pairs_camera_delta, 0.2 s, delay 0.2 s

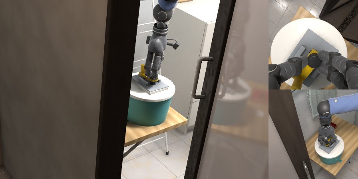R 83 -70 1860, -10 86 50, -37 43 -82, 17, tips 0 -21 176, 15 18 178, -15 19 178. Base. Camera 1083, 10 -86 -50

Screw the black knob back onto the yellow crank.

position x=+0 y=+1 z=-1 rotation rx=-3.8 ry=+34.6 rz=+20.5 grip=-15 thumb thumb_x=+0 thumb_y=+12 thumb_z=-4 index index_x=+0 index_y=-8 index_z=-2 middle middle_x=+0 middle_y=-7 middle_z=-2
